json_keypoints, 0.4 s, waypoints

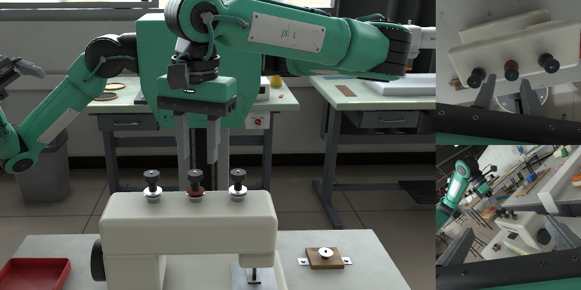R 456 -345 379, 61 79 -7, 71 -58 -41, 110. L 611 -1 317, 0 0 -100, -40 -92 0, 38. Base. Camera 1195 15 576, -92 2 -39, 3 100 0
{"right": {"points": [383.1, -440.2, 387.6, 410.2, -307.7, 405.7, 502.0, -382.9, 352.7]}, "left": {"points": [610.4, -0.6, 436.5, 599.2, -27.3, 316.5, 622.2, 25.9, 316.6]}, "base": [0.0, 0.0, 0.000]}

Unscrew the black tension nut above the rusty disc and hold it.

{"right": {"points": [383.2, -440.1, 387.7, 410.2, -307.5, 405.7, 502.1, -382.8, 352.9]}, "left": {"points": [609.5, -6.6, 399.5, 598.5, -33.1, 279.5, 621.0, 20.2, 279.6]}, "base": [-0.1, 0.1, 0.000]}
